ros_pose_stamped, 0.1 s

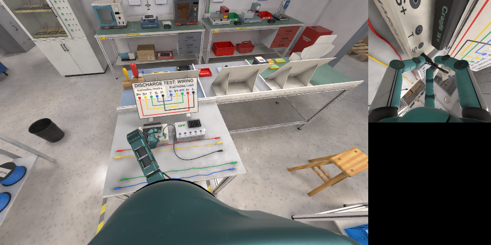R 564 11 89, 59 -58 -56, 37 -42 83, 25, tips 0 -20 153, 18 10 153, -18 11 153. Base. Camera 103 -19 791, 59 -15 -79, -25 -97 0
pose: {position: {x: 0.5642, y: 0.0105, z: 0.0892}, orientation: {x: 0.823, y: 0.322, z: 0.188, w: 0.429}}
gripper: {position: 0.0248}
thumb: {thumb_x: 0.0000, thumb_y: -0.0203, thumb_z: 0.1526}
index: {index_x: 0.0180, index_y: 0.0104, index_z: 0.1525}
middle: {middle_x: -0.0182, middle_y: 0.0105, middle_z: 0.1529}
base: {forward: 0.0000, left: 0.0000, turn_left: 0.000}

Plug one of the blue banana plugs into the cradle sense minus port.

pose: {position: {x: 0.5383, y: 0.0362, z: 0.1105}, orientation: {x: 0.817, y: 0.316, z: 0.218, w: 0.431}}
gripper: {position: 0.0250}
thumb: {thumb_x: 0.0000, thumb_y: -0.0212, thumb_z: 0.1526}
index: {index_x: 0.0188, index_y: 0.0104, index_z: 0.1530}
middle: {middle_x: -0.0176, middle_y: 0.0107, middle_z: 0.1529}
